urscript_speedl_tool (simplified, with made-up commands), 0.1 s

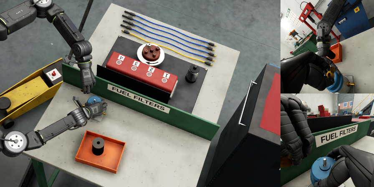R -18 1702 987, -13 74 66, 98 -3 22, 64, tips 14 1 105, 18 78 106, 3 78 105, -10 76 102, -24 75 92. L -63 1638 1018, 6 99 -11, -27 13 95, 10, tips 13 -26 104, 19 -50 105, 5 -49 105, -9 -36 47, -18 -35 43. Base. Camera 1800, 10 85 52, 99 -12 0

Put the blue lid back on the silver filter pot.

right: speedl(in_tool([0.000, 0.000, 0.000, 0.00, 0.00, 0.00]), a=5)
right: rq_move(99)
right: set_thumb([-0.005, -0.020, 0.006])
right: set_index([0.000, 0.000, 0.000])
right: set_middle([-0.002, 0.010, 0.001])
right: set_ring([0.000, 0.000, 0.000])
right: set_little([0.000, 0.000, 0.000])
left: speedl(in_tool([-0.085, -0.086, 0.041, -0.28, 0.04, 0.29]), a=5)
left: rq_move(255)
left: set_thumb([0.000, 0.000, 0.000])
left: set_index([0.000, 0.000, 0.000])
left: set_middle([0.000, 0.000, 0.000])
left: set_ring([0.000, 0.000, 0.000])
left: set_little([0.000, 0.000, 0.000])
set_base([0.000, 0.000, 0.00])
